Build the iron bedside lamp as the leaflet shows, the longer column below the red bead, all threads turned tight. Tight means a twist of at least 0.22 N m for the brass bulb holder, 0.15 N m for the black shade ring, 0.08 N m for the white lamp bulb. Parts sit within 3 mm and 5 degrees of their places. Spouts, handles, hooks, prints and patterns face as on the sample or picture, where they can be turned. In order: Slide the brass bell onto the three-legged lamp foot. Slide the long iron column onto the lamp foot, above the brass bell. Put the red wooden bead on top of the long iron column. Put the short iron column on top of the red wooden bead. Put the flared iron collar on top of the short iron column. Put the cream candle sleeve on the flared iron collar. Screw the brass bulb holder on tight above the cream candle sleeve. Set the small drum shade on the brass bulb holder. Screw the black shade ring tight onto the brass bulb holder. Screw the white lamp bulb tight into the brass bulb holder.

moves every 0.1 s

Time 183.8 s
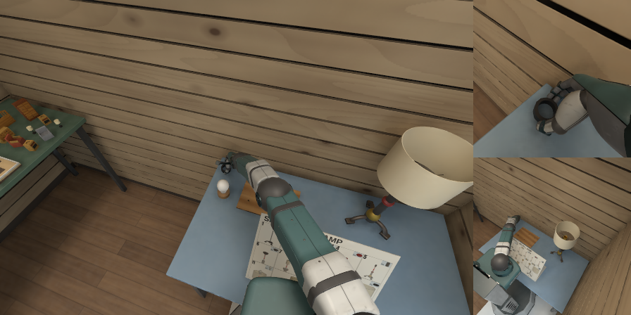C550 R489730424468595500510503599051t515512625i524578626m507578625e528631326

Rm500495500
Rm500495500
Rt500502500i499499500m499500500
Rt500508499i499496499m499498499
Rt501515499i499493499m499495499
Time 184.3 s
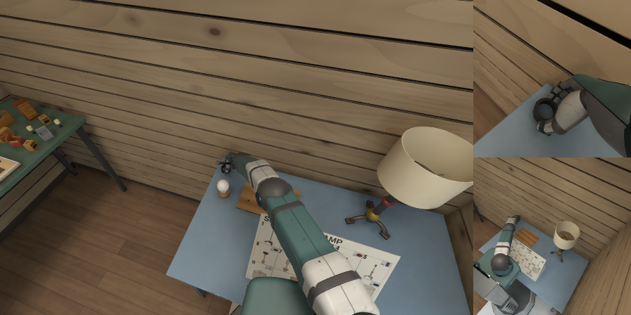C550 R489730424469595500510504599049t515513624i524577625m506576625e528631326

Rt501517498i499492499m500493499
R500502499
R499498499t501516498i499490499m500491499
R499491499m499491498
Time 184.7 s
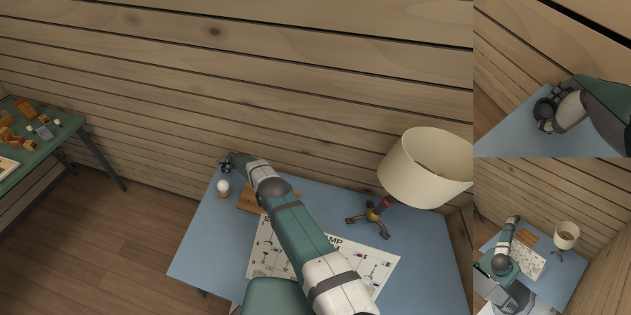C550 R489730424469595499510504599046t515515624i524576625m507575625e528630326

R499479500
R500467500
R500455500
R500445500
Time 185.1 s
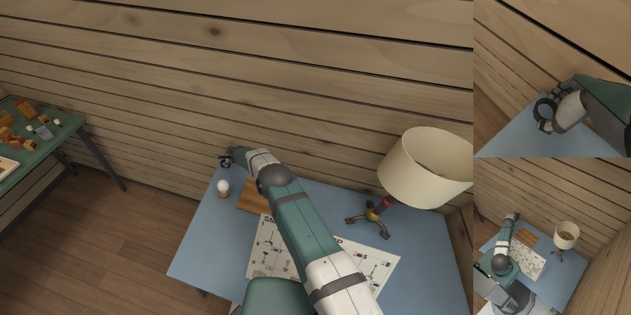C550 R489716424468595500510504599046t515514625i523576626m506575625e527614328

R500438500
R500434500
R500434500
R500433500
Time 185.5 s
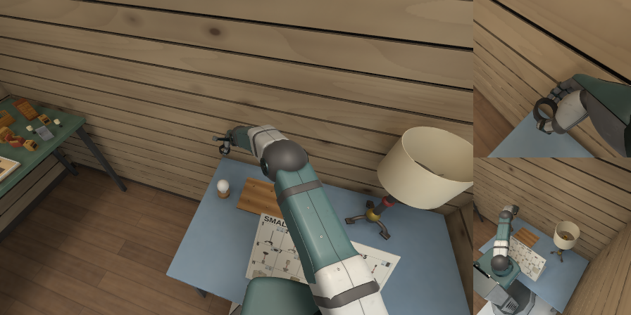C550 R489688424468595500511504599046t515514625i523576626m506575625e528591325

R500433500
R499433500t500517497
R499434500
R500434500
